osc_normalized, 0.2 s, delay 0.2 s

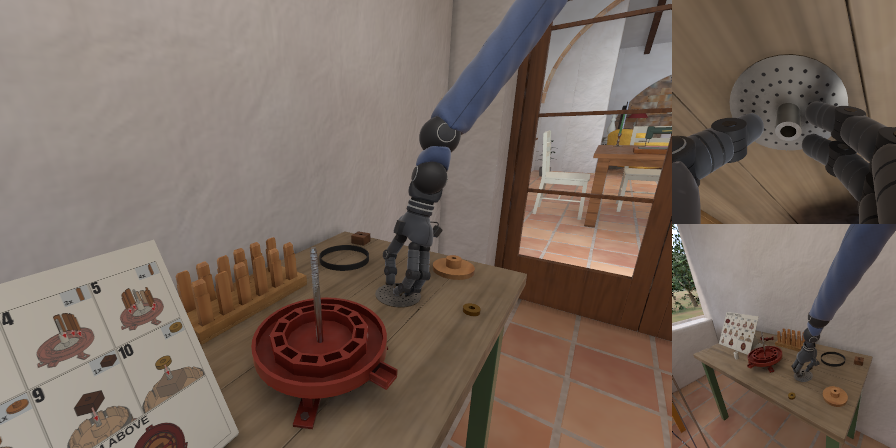R 508 -567 32, 23 19 -95, -65 76 0, 34, tips 0 -29 177, 15 27 178, -15 27 178. Base. Camera 427 132 418, 30 -90 -31, -95 -30 -5

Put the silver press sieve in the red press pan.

[0.000, 0.000, 0.000, 0.000, 0.000, 0.000, 0.61, 0.000, 0.030, 0.003, 0.000, -0.026, 0.000, 0.000, -0.026, 0.000, 0.000, 0.000, 0.000]
